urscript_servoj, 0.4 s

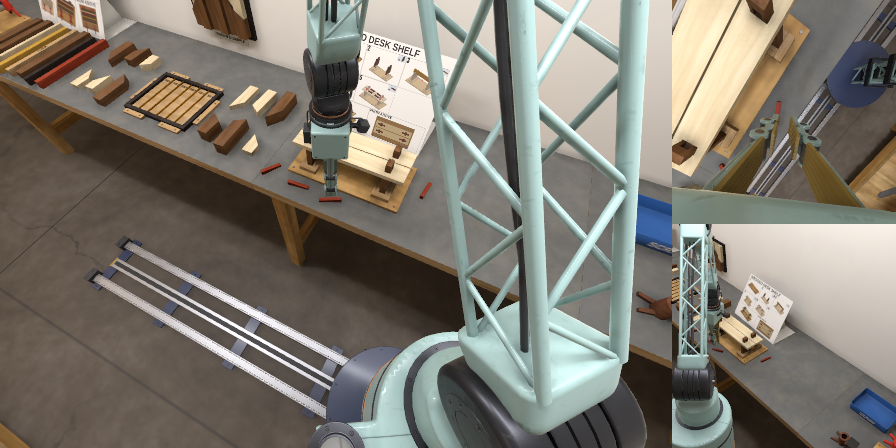R joints -18 37 130 4 13 109, 575 183 100, -1 1 -100, -100 8 1, 20. Torso joints 227. Base. Camera 47 205 780, 51 -4 -86, -7 -100 0
servoj([-0.3151, 0.6459, 2.2687, 0.0679, 0.2332, 1.8980])
rq_move(226)
set_torso([0.227])
set_base([0.000, 0.000, 0.0000])

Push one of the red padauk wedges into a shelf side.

servoj([-0.2806, 0.7067, 2.2730, -0.0409, 0.1579, 1.9834])
set_base([0.000, 0.000, 0.0001])
